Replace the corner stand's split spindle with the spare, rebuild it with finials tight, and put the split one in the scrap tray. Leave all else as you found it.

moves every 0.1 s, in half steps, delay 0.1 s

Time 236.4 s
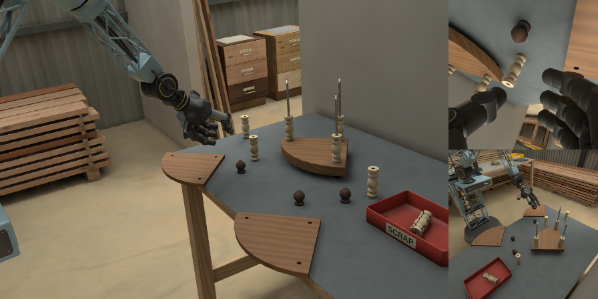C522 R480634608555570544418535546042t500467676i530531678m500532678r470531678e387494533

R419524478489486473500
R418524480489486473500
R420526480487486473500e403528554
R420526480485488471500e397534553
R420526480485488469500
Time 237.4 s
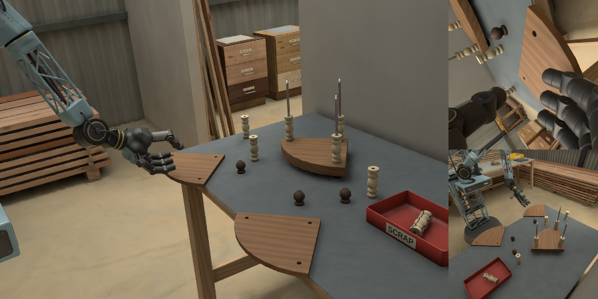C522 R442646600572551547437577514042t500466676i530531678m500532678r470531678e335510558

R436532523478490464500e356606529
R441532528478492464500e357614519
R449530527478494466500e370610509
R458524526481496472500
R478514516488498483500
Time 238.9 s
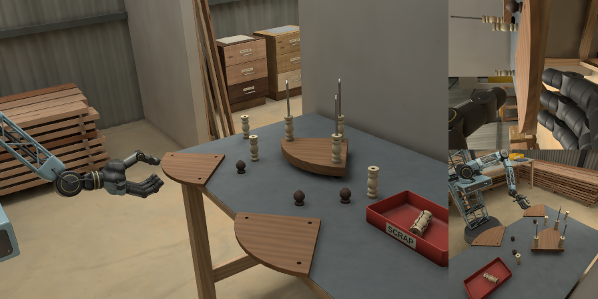C522 R424666608588512546489599495042t500467676i530531678m500532678r470531678e293566570

R555512527515500472500t500501500i500501500m500499500r500500501
R564504532510498481500t500505499i500498500m500498500r500498500
R557502530505498489500t500501500i500499500m500499500r500499500
R545500524t500503499i500499500m500499500
R527498513500500500500t500508498i500496499m500496499r500495499
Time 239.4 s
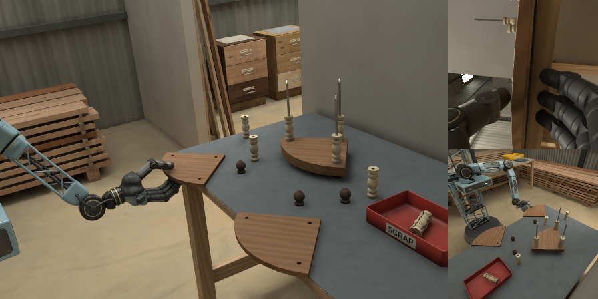C522 R435671614589489545510599506034t500471676i530528678m500528678r470529678e303590575

Rt500502500i500498500m500498500r500498500
Rt500504500i500496500m500496500r500495500
Rt500502501i500496500m500496500r500496500
Rt500503500i500496500m500496500r500495500
Rt500504500i500496500m500496500r500495500
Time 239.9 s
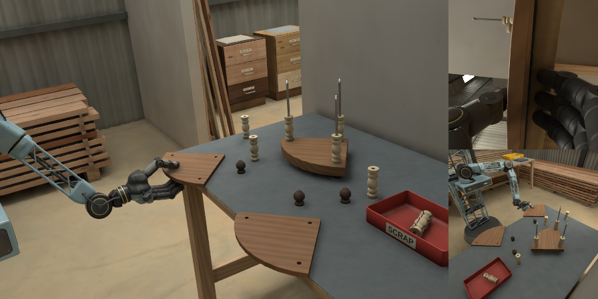C522 R440671616588488545510599506024t500477675i530524678m500524678r470523678e305590576

Rt500504500i500496500m500496500r500496500
Rt500499500i500496500m500496500r500495500
Rt500498500i500496500m500496500r500495500
Ri500496500m500496500r500495500
Ri500496500m500496500r500495500
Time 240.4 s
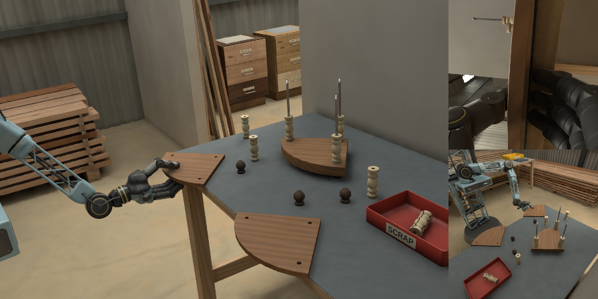C522 R440671616588488545510599506017t500477676i530518678m500518678r470517678e305590576

Ri500496500m500496500r500495500
Ri500496500m500496500r500495500
Ri500496500m500496500r500501500
Ri500496500m500496500
Rt500503499i500499500m500499500r500497499
Rt500512496i500495498m500495498r500491497
Rt500520492i500491495m500491495r500487495
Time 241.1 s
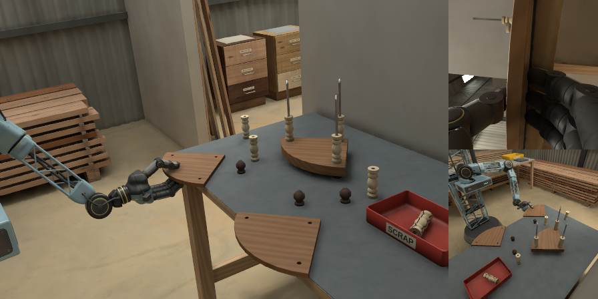C522 R440671616588488545510599506013t500476676i530512678m500512678r470514678e305590576

Rt500521491i500489495m500489495r500487495
Rt500521491i500488495m500488495r500487495
hold
Rr500487495
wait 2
R502476500
R504454500
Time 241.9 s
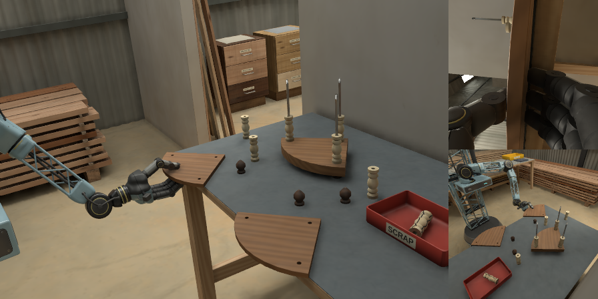C522 R440671616588489545510599506009t500479675i530512677m500512677r470511678e305590576

R512436497
R525432491
R551428485
R572426477
R584428473
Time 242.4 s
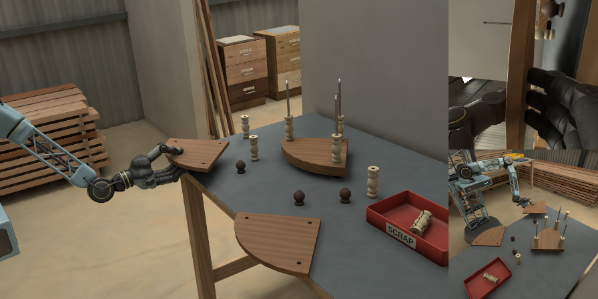C522 R447655614588489545510599506009t500479675i530512677m500512677r470511678e306580576

R586426471
R586426471
R588426471502498498500
R588426471
R586428471
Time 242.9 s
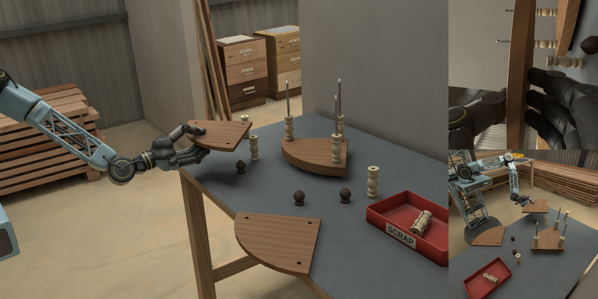C522 R469637607588488546510599506009t500479675i530512677m500512677r470511678e319570579

R586426473
R586428471
R586426473
R586426473500498500500i500489496m500489496r500486495
R588428477e578452492
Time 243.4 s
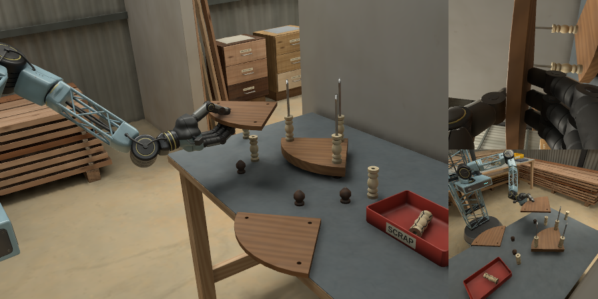C522 R490619601588488546510599506009t500479675i530512677m500512677r470511678e334561580

R594432480
R597440488
R600444496
R603452506
R606460513
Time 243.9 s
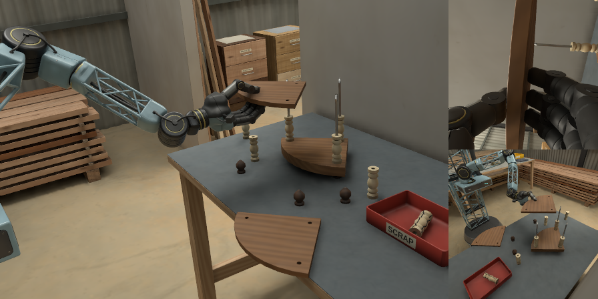C522 R515604597588488547510599506009t500479675i530512678m500512678r470511678e354552578

R607468519e587500487
R607472523
R601476524
R589486523
R560502516
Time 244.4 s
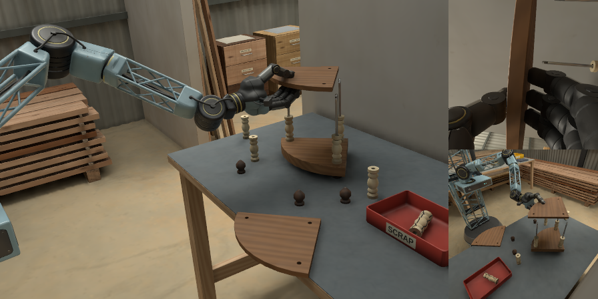C522 R541596602588488547510599506009t500479675i530512678m500512678r470511678e375552574

R533518509
R509520505500498500500
R500510504r500486493
R498498500
hold
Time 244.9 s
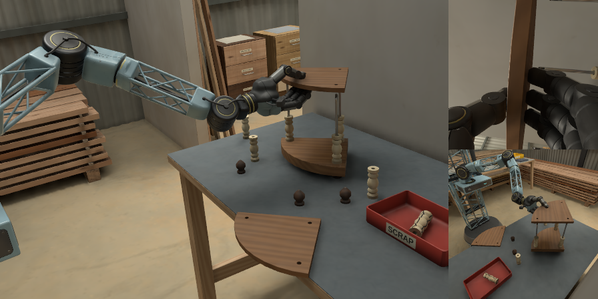C522 R548599604587489547510599506009t500479675i530512678m500512678r470511678e383557573

hold
R500500500
R500504500500500496500
R502510500
R502512498500500496500
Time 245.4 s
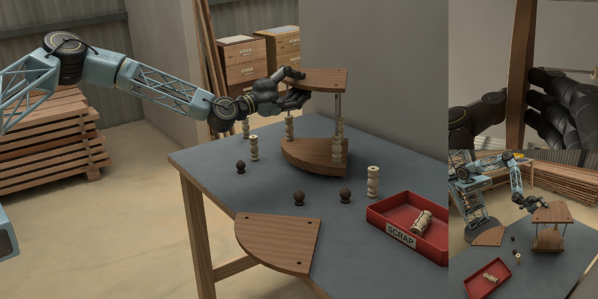C522 R548600604587488548511599506009t500479675i530512678m500512678r470511678e383557573

R502512498
R500512500500500496500
R500510500
R500510500
R500510498
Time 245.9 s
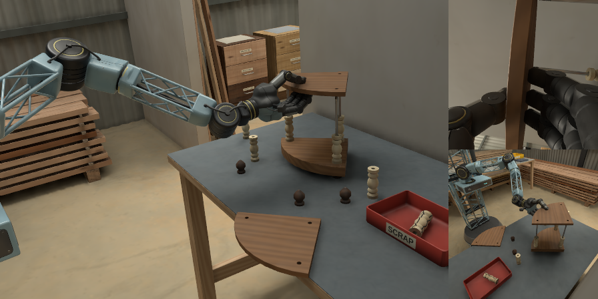C522 R548603604587487548512599505009t500479675i530512678m500512678r470511678e383562574

R500512500
R500510500
hold
hold
hold
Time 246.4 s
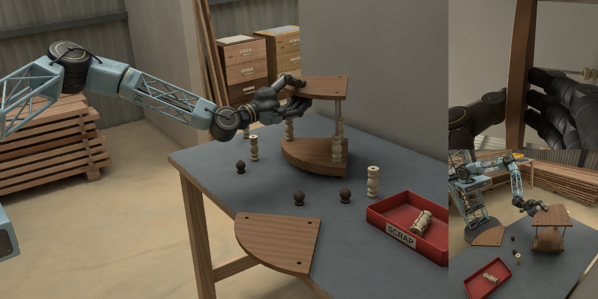C522 R548606604587487548512599505009t500479675i530512678m500512678r470511678e384564574

hold
R500500500
R500518500e506510499
R500538500
R500552498
R500556498
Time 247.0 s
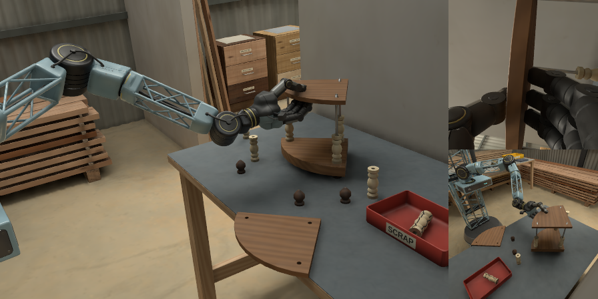C522 R548610604587487548512599505009t500479675i530512678m500512678r470511678e385566574

R500560498
R500560498
R500558500
R500556500
R500554500
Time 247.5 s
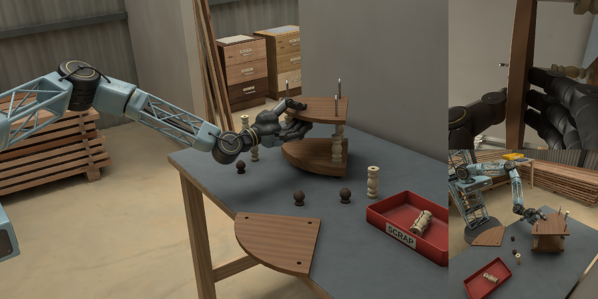C522 R548625604587487548512599505009t500479675i530512678m500512678r470511678e387577575

R498548498
R498534498
R500526498t500515495i500491497m500492497r500489496e510516499
Rt500505498i500497499m500497499r500496499
Rt500499500i500501500m500501500r500501500
